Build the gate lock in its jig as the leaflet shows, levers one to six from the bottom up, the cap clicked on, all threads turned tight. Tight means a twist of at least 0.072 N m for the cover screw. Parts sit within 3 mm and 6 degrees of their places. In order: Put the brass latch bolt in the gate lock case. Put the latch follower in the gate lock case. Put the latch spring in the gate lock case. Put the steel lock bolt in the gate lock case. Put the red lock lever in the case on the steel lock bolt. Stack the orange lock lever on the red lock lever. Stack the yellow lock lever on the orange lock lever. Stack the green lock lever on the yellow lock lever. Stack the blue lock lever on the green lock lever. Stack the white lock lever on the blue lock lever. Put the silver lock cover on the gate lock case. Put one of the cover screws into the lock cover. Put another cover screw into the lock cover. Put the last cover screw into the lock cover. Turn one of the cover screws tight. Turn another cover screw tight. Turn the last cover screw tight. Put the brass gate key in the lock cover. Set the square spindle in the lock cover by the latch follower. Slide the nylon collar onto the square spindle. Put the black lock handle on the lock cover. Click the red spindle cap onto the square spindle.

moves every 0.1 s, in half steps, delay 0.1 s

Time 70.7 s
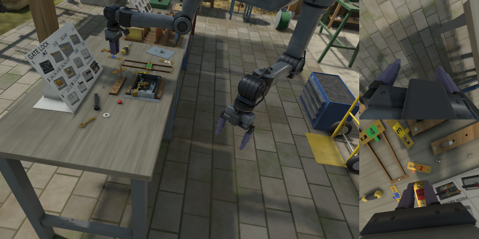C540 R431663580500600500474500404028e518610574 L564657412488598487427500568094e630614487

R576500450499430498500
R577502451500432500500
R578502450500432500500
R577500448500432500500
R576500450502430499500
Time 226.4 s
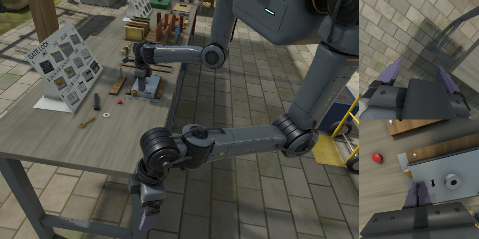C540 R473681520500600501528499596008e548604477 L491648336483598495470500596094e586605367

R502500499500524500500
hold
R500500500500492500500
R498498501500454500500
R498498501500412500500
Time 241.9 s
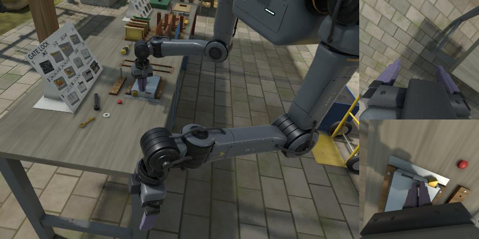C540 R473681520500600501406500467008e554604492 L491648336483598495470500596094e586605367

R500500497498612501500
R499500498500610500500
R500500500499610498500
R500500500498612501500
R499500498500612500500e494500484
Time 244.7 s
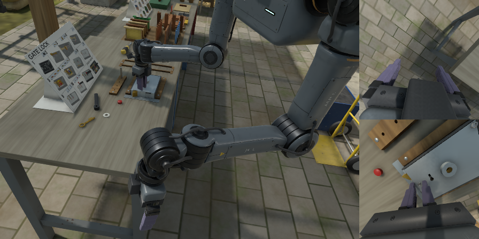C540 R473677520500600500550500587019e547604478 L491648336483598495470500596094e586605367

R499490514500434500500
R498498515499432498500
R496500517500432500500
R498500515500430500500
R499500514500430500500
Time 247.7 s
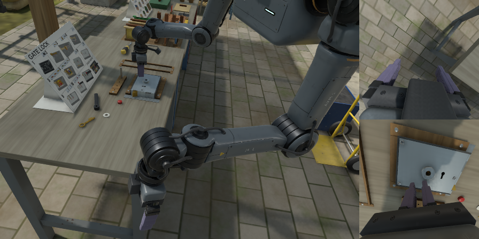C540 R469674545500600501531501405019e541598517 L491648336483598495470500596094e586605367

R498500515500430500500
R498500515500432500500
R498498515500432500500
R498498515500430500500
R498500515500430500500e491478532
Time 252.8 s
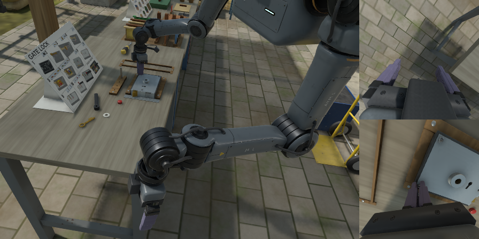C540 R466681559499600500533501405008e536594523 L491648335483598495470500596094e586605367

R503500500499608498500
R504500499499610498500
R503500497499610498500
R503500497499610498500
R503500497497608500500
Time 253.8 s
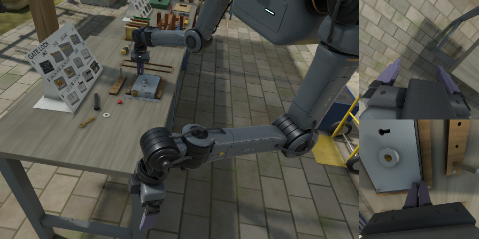C540 R467681560500600501402500518008e532601502 L491648336483598495470500596094e586605367

R500500497500608500500
R499500496500610500500
R497500497500610500500
R499500498498608501500e467492489
R499500498498610501500
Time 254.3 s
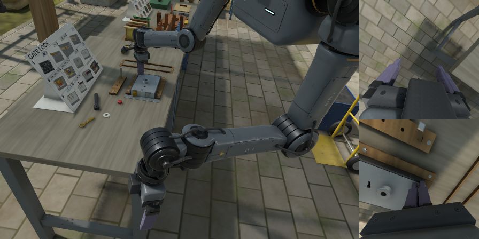C540 R467681560501600500466500594008e524600497 L491648336483598495470500596094e586605367

R497500500500610500500
R497500500500608500500
R498500501501608502500
R498500501503610500500e452474494
R498500501502610499500
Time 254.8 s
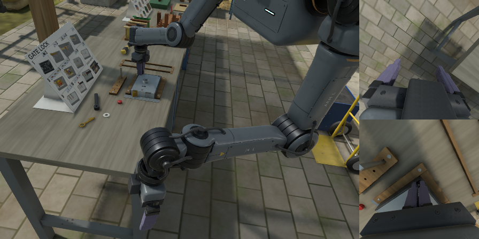C540 R467681559500600500564501577008e512595495 L491648336483598495470500596094e586605367

R498500501500602500510
R498500501500562500506
hold
R501500502500502500500
hold
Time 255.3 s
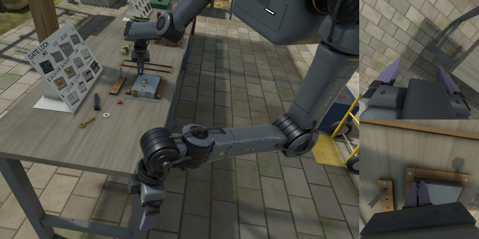C540 R467681559500600500599500517009e503589494 L491648336483598495470500596094e586605367

hold
R498498501500492500500
R498498501500454500500
R500500503501412502500e541528498
R502502499500394500500
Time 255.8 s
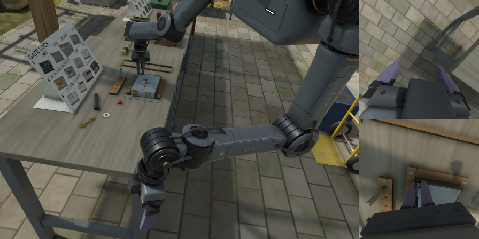C540 R467680560500600500595500531014e504590495 L491648336483598495470500596094e586605367

R503502497500390500500
R498500501501390502500e554526504
R498500501500392500500
R502500499500392500500
R498498501498392501500
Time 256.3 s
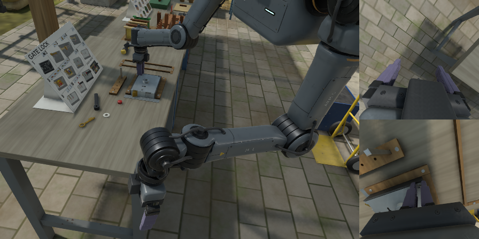C540 R467681559501600500521500598014e518598496 L491648336483598495470500596094e586605367

R500500500498392501500
R498500501500392503500
R500502500498392501500
R500500500500392500500
R500498500500392500500
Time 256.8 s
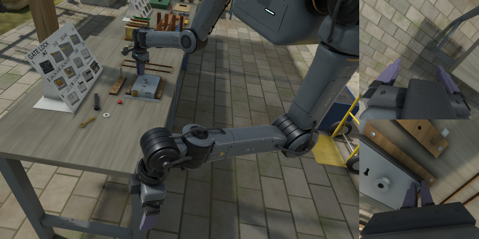C540 R467681559500600500426500567014e528600499 L491648335483598495470500596094e586605367

R500500500498392501500
R498500501498392501500e521500527
R498500501501392502500
R500500500500392500500
R500500497498392501500
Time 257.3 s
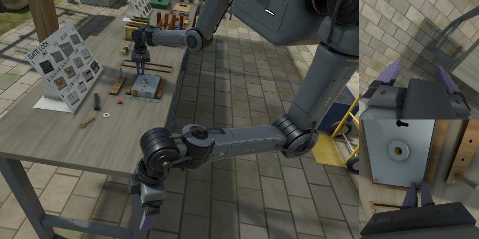C540 R467681560500600501405500470014e534601505 L491648336483598495470500596094e586605367

R499500498498392501500
R500500500500392500500
R500500503500392500500
R500500500500392500500
R500500500500392500500
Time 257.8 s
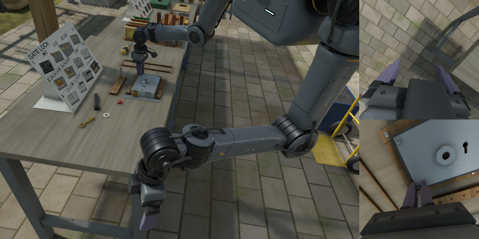C540 R467681559500600501478501402014e536598515 L491648336483598495470500596094e586605367

R500500500499392498500
R500500500499392498500
R500498500498392501500
R500500500498392501500
R500500500500392500500
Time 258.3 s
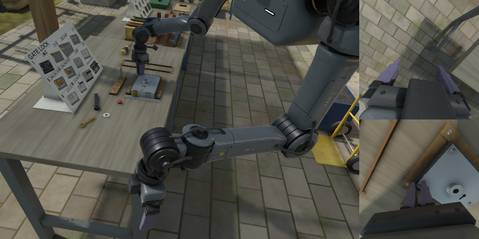C540 R467681559500600500573500432014e536591529 L491648336483598495470500596094e586605367

R500498500500392500500
R501500502500392500500
R500500500500392500500e490472528
R499498498500392500500
R500500500500392500500
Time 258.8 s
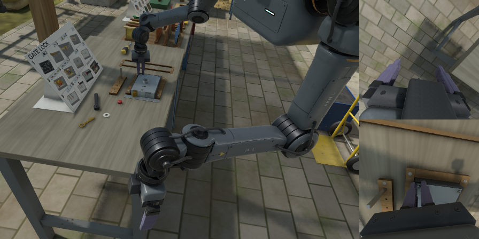C540 R467681559500600500596500529014e533582540 L491648336483598495470500596094e586605367

R500500503500400500500
R500500500498438501500
R499500498498478501500
Re502506496
R500500500500502500486
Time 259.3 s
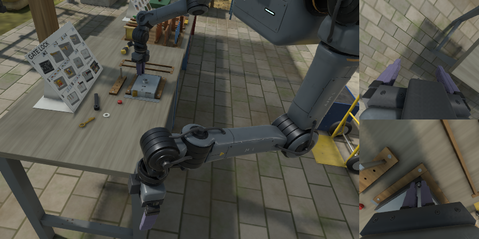C540 R467681559500600500554500584014e531576545 L491648336483598495470500596094e586605367

hold
hold
hold
hold
hold
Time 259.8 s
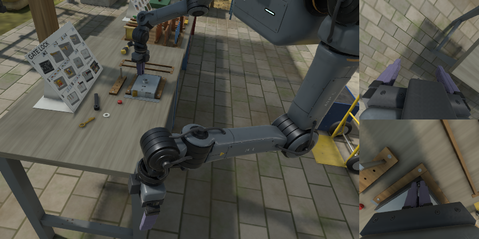C540 R467681559500600500555500584009e531577544 L491648336483598495470500596094e586605367

hold
hold
R500500500500546500500
R500500500500592500500
R500500500500608500500
R500500500499608498500e509530468
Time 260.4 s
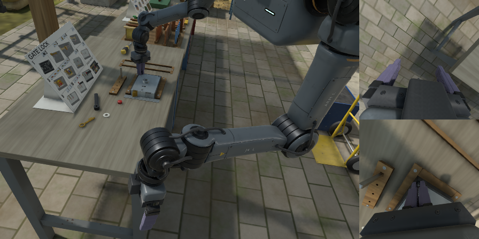C540 R467681559500600500586500552008e533579542 L491648335483598495470500596094e586605367

R500500500499610498500
R500500500500610500500
R500500500500608500500
R500500500500608500500e507532459
R500500500500608500500
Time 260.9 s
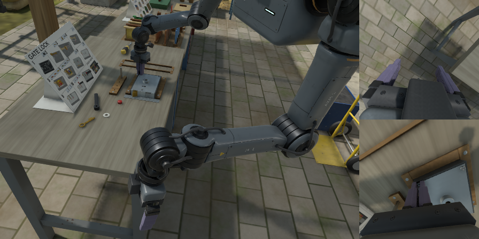C540 R467681559500600500588500452008e535587534 L491648336483598495470500596094e586605367

R500500500499608498500
R502500499499608498500
R502500499500610500500
R502500499500610500500
R502500499498608501500
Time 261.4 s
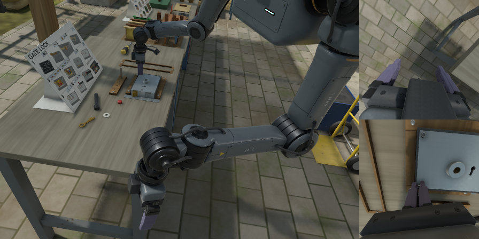C540 R467681560500600501502501400008e536595521 L491648336483598495470500596094e586605367

R502500499498608501500
R502500499499608498500
R502500499499608498500
R502500499498608501500
R500500497498608501500
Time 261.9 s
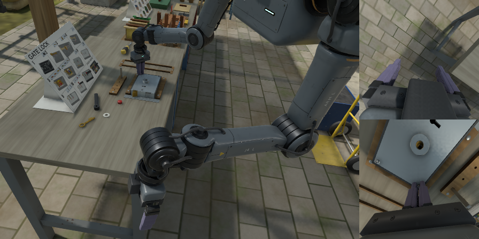C540 R467681560500600501415500448008e535600509 L491648336483598495470500596094e586605367

R500500497499608498500
R500498497499610498500
R500498497500610500500
R500498497500608500500
R500498497498608501500
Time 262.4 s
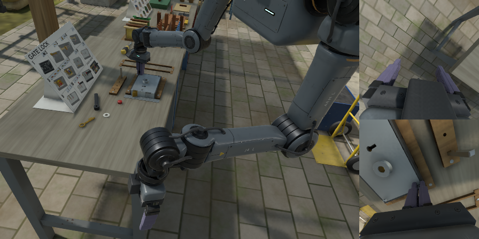C540 R467681560500600500412500548008e531601501 L491648336483598495470500596094e586605367

R499498498498608501500
R499498498500610500500
R499498498500608500500
R499498498500608500500
R499498498500610500500e461486492
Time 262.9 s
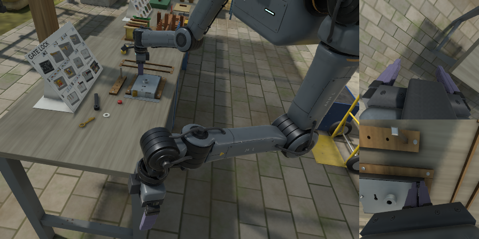C540 R467681559500600500497500600008e522599496 L491648336483598495470500596094e586605367

R500498500500610500500
R500498500500608500500
R500498500500608500500
R500498500500610500500
R500498500500602500510e456474501
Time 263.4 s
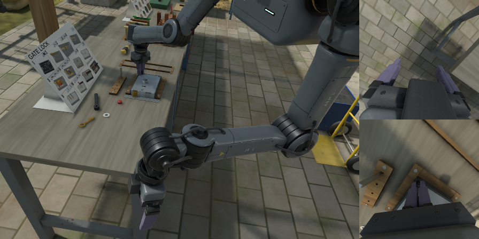C540 R467681559499600500585501553008e510594494 L491648336483598495470500596094e586605367

R500498500500562497506
R501498502500520497500
hold
hold
hold
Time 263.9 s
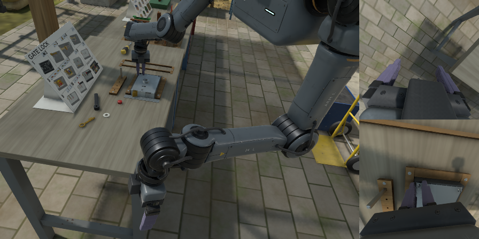C540 R467681559500600500599500517018e503590494 L491648335483598495470500596094e586605367

R500498503500492500500
R498500501500454500500
R498500501501412502500
R501500502501394502500e552530499
R503500500500390500500
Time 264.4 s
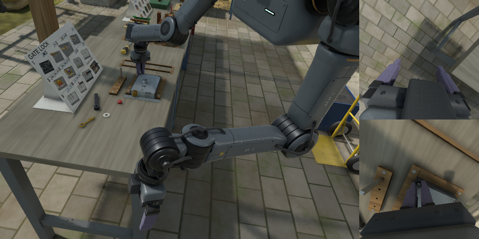C540 R467681559500600500581500558014e507592495 L491648336483598495470500596094e586605367

R500500500500390500500
R498500501500392500500
R500500500500392500500
R500500500498392501500
R500500500498392501500e543514510
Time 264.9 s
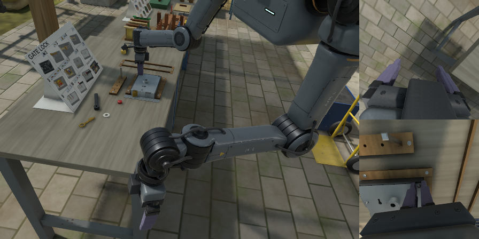C540 R467681559501600500490500600014e521598496 L491648336483598495470500596094e586605367

R498500501500392503500
R500500500500392500500
R500500500500392500500
R500500500498392501500
R500500500498392501500
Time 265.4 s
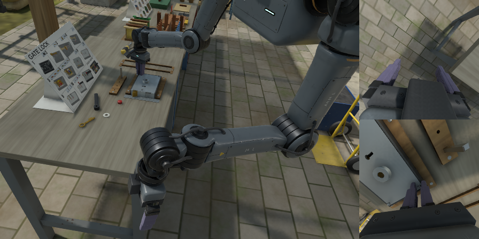C540 R467681559501600500409500541014e530601500 L491648336483598495470500596094e586605367

R498498501498392501500
R498500501498392501500
R500500500500392500500
R500500500500392500500e512492538
R500500500498392501500
